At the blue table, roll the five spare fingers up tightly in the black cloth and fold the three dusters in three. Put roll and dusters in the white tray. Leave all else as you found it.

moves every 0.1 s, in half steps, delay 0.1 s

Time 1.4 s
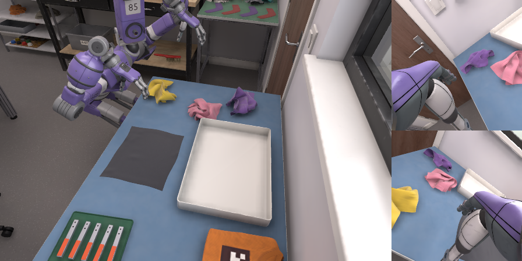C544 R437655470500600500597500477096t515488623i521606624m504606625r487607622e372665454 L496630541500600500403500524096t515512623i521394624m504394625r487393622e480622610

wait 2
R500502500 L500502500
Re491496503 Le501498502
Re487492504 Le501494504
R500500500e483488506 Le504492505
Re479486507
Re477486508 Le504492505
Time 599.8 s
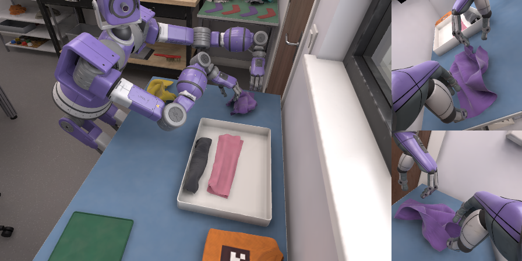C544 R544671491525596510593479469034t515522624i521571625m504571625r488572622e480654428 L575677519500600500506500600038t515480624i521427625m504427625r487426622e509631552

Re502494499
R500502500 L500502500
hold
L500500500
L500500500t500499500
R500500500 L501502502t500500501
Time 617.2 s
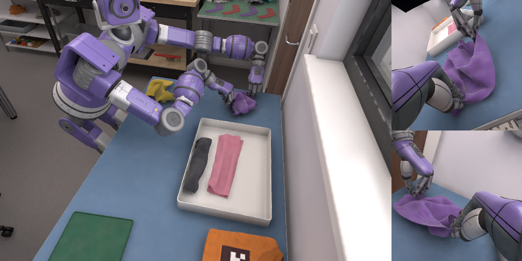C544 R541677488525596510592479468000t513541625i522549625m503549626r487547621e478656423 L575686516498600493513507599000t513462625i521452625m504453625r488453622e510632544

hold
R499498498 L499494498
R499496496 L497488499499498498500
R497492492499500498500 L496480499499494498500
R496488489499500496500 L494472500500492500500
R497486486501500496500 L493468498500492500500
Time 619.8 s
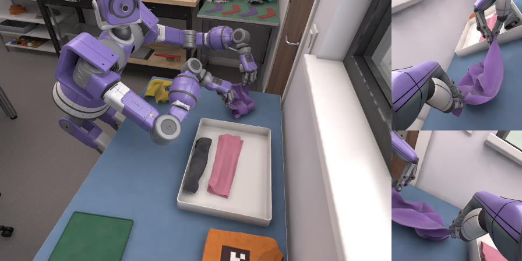C544 R538666473533594506592470473000t513541625i522549625m503549626r487547621e476653409 L564668512506599489463513592000t514462625i521452625m504453625r488453622e493643573

R498492488 L491492497496486501500
R498492488 L491492497497486499500
R500494487 L490492495497486499500
R501494489499500498500 L490492495497486499500
R499494490 L492494496497486499500
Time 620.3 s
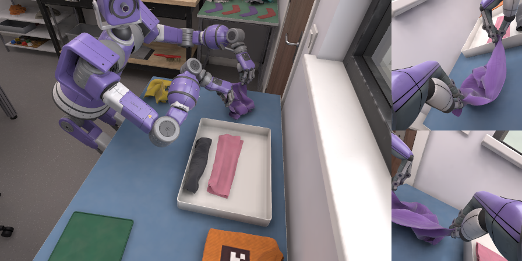C544 R538664470533594506592469474000t513541625i522549625m503549626r487547621e475652406 L562666511507599487451515586000t514462625i521452625m504453625r488453622e489642577

R498492488497502499500 L491494497497486499500
R500494487 L490492495497488499500
R501494489497500499500 L490492495499488498500
R501494489 L492494494497486499500
R500494487 L492492494497486499500
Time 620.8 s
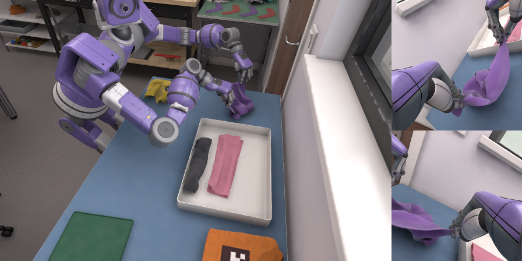C544 R538662466534594504591468474000t513541625i522549625m503549626r487547621e475651404 L559664510511598486442517579000t514461625i521452625m504453625r488453622e486642580

R500494487e500490487 L491492497497486497500
R500494487498500501500 L491494497497486497500
R499494490497500499500 L492494494497486499500
R501494489 L492494494499486498500
R501496489 L492494494499486496500
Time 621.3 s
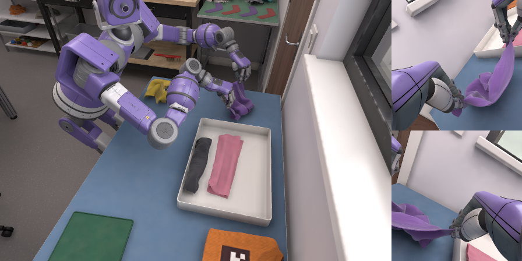C544 R538661463535594503591467474000t513541625i522549625m503549626r487547621e474650401 L557662508514598485432521570000t513461625i521452625m504454625r488453622e484642583

R501494489498500501500 L492494494497488497500
R501494489 L490494495497488499500
R500496487497500499500 L490494495497486499500
R501496489 L492494494497486497500
R501496491498500501500 L494496494497488497500
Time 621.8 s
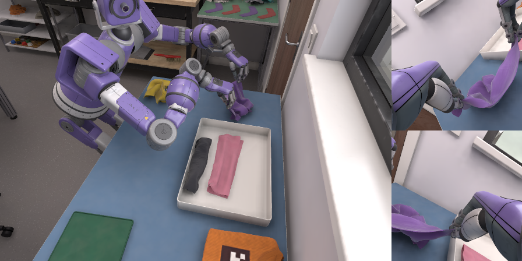C544 R538659460535594501591466475000t513541625i522549625m503549626r487547621e474649399 L555661507518597486424523561000t513461625i521452625m504454625r488453622e482642584

R501496491 L494496496499490496500
R500498494 L495496497499492498500
R499498496
L499500498500498500500
hold
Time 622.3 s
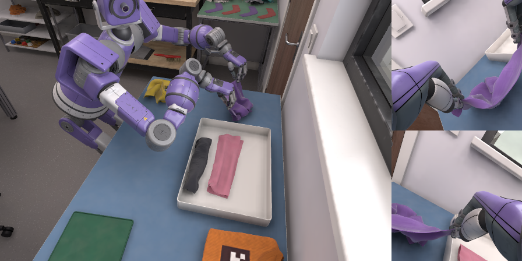C544 R538659458535594501591466475000t513541625i522549625m503549626r487547621e473648398 L554660506522597486420526554000t513461625i521452625m504454625r488453622e482643584

L500500500
hold
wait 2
R500490500499500498500e492514513 L500490500e499492498
R500474500e483524531 L500474500e499484496
R500458500e478520541 L500458500e497476492
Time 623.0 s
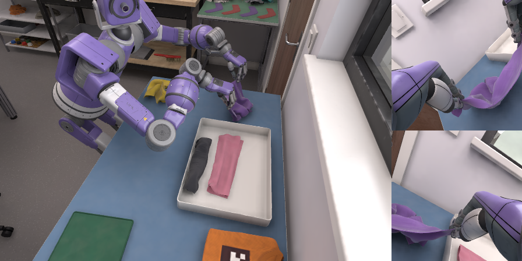C544 R538658458535594500591466475000t513541625i522549625m503549626r487547621e473649399 L554659506522597486420526554000t513461625i521452625m504454625r488453622e482643583

R500448500e481508544 L500448500500500500500e499470490
R500446500e484496541 L500446500499500498500e499466492
R500454500e484488535 L500452500e498466494
R500458500e485484530 L500456500e498464494
R500460500499500498500e484480527 L500460500e498464494
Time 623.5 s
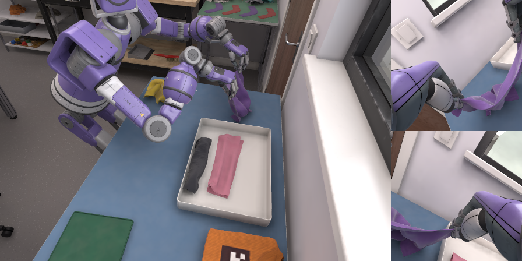C544 R538645458535594500591466475000t513541625i522549625m503549626r487547621e468650409 L554646506523596485420527554000t513461625i521452625m504454625r488453622e482635581

R501460502e482480529 L500460500e497466492
R501460502e480482534 L500460500e496464493
R500466500e475484538 L500466500e494466494
R500480500e468490538 L500480500501500502500e489472493
R500496500501502502500e474504536 L500496500e494488494
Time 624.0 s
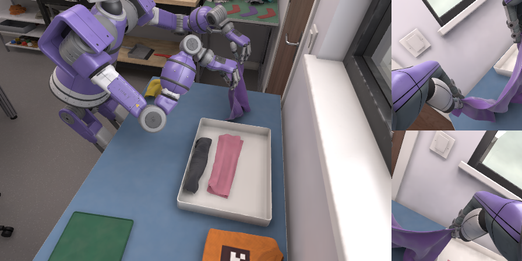C544 R538634458536593500590465475000t513541625i522549625m503549626r487547621e463645418 L554635506523596485420527554000t513461625i521452625m504454625r488453622e481625580

Re487508523
R500504500
L500496500
hold
hold
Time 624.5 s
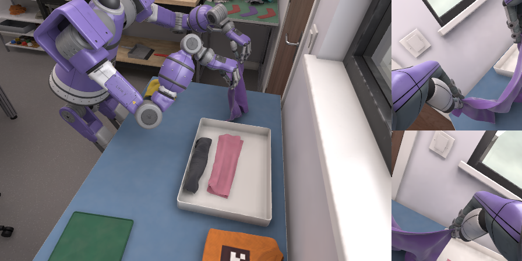C544 R538634458535594500591466475000t513541625i522549625m503549626r487547621e459646423 L554635506522597486420526554000t513461625i521452625m504454625r488453622e480624579

hold
hold
R500498500
R499494498 L499494498500498500500
R499490496e510490484 L499490498499496498500
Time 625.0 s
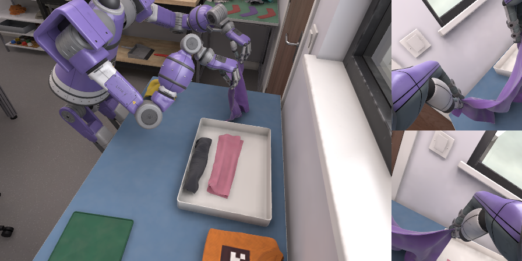C544 R538634458535594500591466475000t513541625i522549625m503549626r487547621e459646423 L554635506522597486420526554000t513461625i521452625m504454625r488453622e480624579

R501482491499500498500e517480469 L498482494499494496500
R502476487e519472462 L500474494499490496500
R501468483499500498500e519468462 L499466492497488497500
R500464481499500496500e519466462 L499462490496488495500
R502464480e520466464 L499462490498486494500
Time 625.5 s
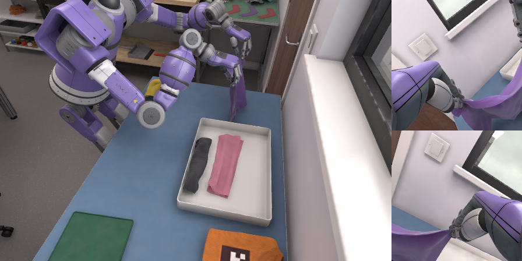C544 R538627455537593499590464475000t513541625i522549625m503549626r487547621e463640415 L553628504526596486417530547000t513461625i521452625m504454625r488453622e481624577

R502462480499500496500e516470473 L496462489498486494500
R502460480 L496462489497486492500
R502462480499500496500 L499462490497488492500
R503464482 L499462490498488494500
R502462480499500496500 L499460490496486495500
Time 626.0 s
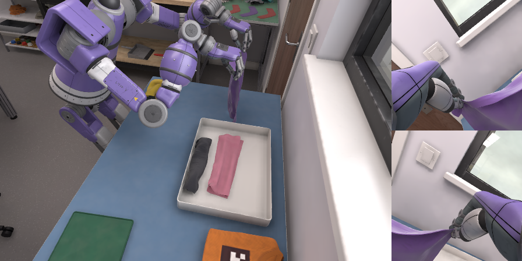C544 R539618450540592498589461475000t513541625i522549625m503549626r487547621e467633409 L553618501533593487414536536000t513461625i521452625m504454625r488453622e486623573

R502462480 L498460488496486495500
R502464480499500496500 L499462490498486494500
R501466483 L499466490498488494500
R501472485499500496500 L497470492498490494500
R501480489 L498480494499492496500
